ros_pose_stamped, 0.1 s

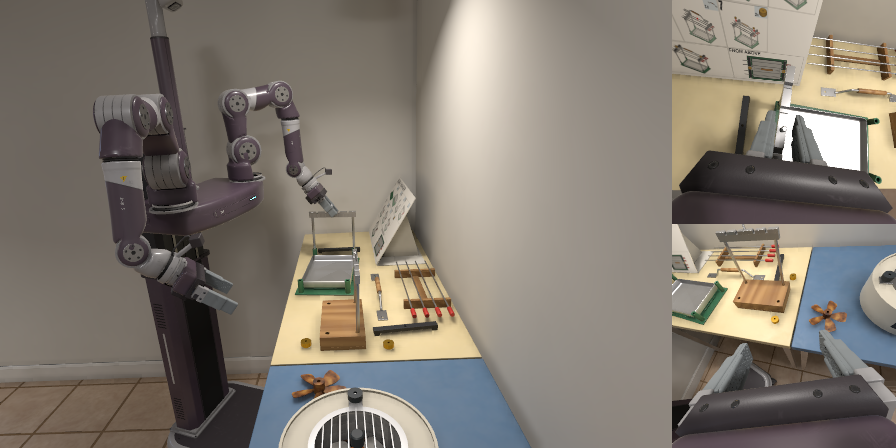R 331 -361 211, 58 49 -64, 64 -77 -1, 94. L 322 359 207, 60 14 -79, 23 -97 1, 26. Base. Camera 866 -1042 631, -34 89 -30, 94 34 -5
right_pose: {position: {x: 0.3305, y: -0.3609, z: 0.2112}, orientation: {x: -0.853, y: -0.307, z: -0.395, w: 0.146}}
right_gripper: {position: 0.0940}
left_pose: {position: {x: 0.3218, y: 0.3593, z: 0.2069}, orientation: {x: -0.940, y: -0.112, z: -0.321, w: 0.034}}
left_gripper: {position: 0.0257}
base: {forward: 0.0000, left: 0.0000, turn_left: 0.000}

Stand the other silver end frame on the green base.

right_pose: {position: {x: 0.3378, y: -0.3542, z: 0.2111}, orientation: {x: -0.854, y: -0.305, z: -0.395, w: 0.146}}
right_gripper: {position: 0.0567}
left_pose: {position: {x: 0.3159, y: 0.3584, z: 0.2151}, orientation: {x: -0.939, y: -0.116, z: -0.321, w: 0.036}}
